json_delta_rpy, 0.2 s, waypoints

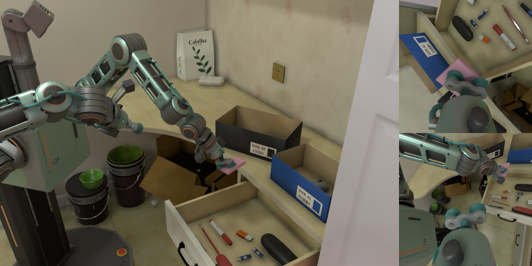R 450 -91 504, 6 77 -64, 96 -21 -17, 40. L 681 118 274, 59 13 -79, -79 30 -54, 0. Camera 882 -830 933, -27 84 -48, 96 29 -2

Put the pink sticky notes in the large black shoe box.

{"right": {"position": {"x": 0.1, "y": 0.0, "z": -0.1}}, "left": {"position": {"x": 3.2, "y": 28.5, "z": 51.6}, "rotation": {"roll": 2.4, "pitch": -8.2, "yaw": -4.7}}}
